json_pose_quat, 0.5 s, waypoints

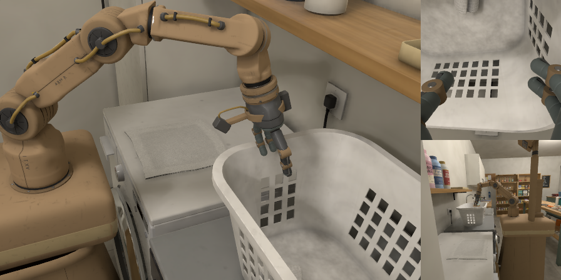R 454 -233 270, 27 -16 -95, 14 98 -12, 67, tips 0 -41 122, 10 41 123, -10 41 123. Camera 101 -717 679, 35 77 -54, 92 -40 3
{"arm": {"position": [0.454, -0.233, 0.270], "rotation": [0.142, 0.060, 0.985, -0.071], "gripper": 0.067, "thumb": [0.000, -0.041, 0.122], "index": [0.010, 0.041, 0.123], "middle": [-0.010, 0.041, 0.123]}}

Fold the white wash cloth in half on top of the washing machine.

{"arm": {"position": [0.430, -0.154, 0.294], "rotation": [0.070, -0.074, 0.994, -0.035], "gripper": 0.031, "thumb": [0.000, -0.022, 0.122], "index": [0.010, 0.020, 0.123], "middle": [-0.010, 0.018, 0.123]}}
